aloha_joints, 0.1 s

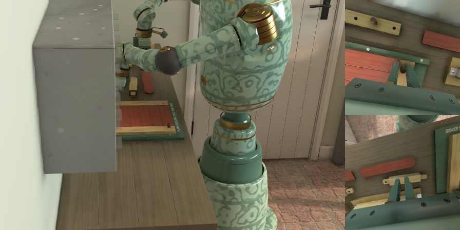R joints 70 70 -83 135 -140 102 43, 326 -274 115, 0 0 -100, 14 99 0, 12. L joints 75 -3 -95 71 81 -88 97, 496 -82 38, 26 -5 -96, -15 -99 1, 20. Torso joints 344. Base. Camera 777 1682 867, -26 -86 -44, -96 27 4
[1.305, -0.051, -1.652, 1.233, 1.422, -1.529, 1.685, 0.18, 1.229, 1.215, -1.440, 2.360, -2.442, 1.776, 0.744, 0.11, 0.344, 0.000, 0.000, 0.000]

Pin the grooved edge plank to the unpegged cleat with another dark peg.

[1.318, -0.075, -1.622, 1.170, 1.523, -1.575, 1.633, 0.18, 1.228, 1.215, -1.440, 2.360, -2.442, 1.775, 0.744, 0.11, 0.344, 0.000, 0.000, 0.000]
